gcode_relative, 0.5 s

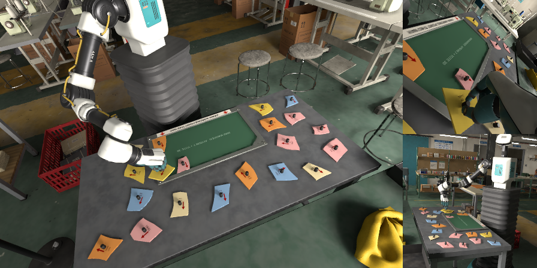R 380 -388 72, 1 -1 -100, 43 90 0, 1, tips 15 36 125, 16 59 126, 6 44 65, -10 42 58, -22 41 53. Base. Camera 872 -585 737, -51 47 -72, 76 64 -13

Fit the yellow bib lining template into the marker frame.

G91 G1 X-11.3 Y30.3 Z-17.6 A0.0 B0.2 C30.1 S0.3
